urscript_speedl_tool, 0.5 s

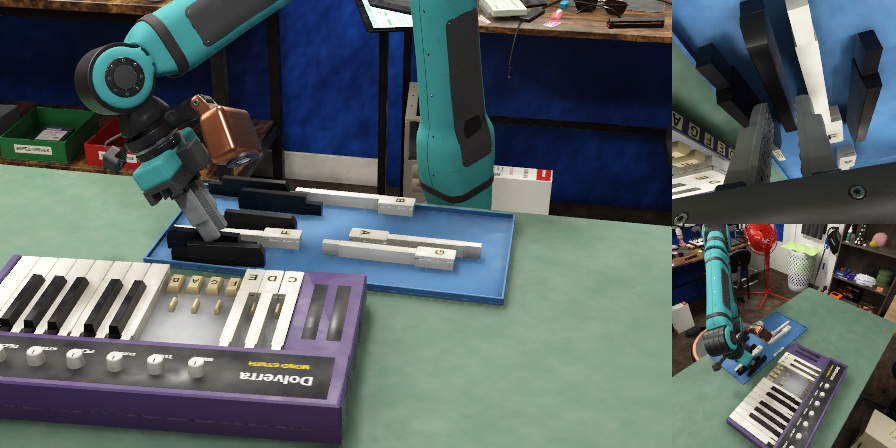R -165 619 1119, 49 87 -10, 22 -1 97, 18. Camera 660, 0 48 88, 100 1 0

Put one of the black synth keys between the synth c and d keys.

speedl(in_tool([-0.004, 0.001, -0.004, 0.00, 0.00, 0.00]), a=5)
rq_move(255)
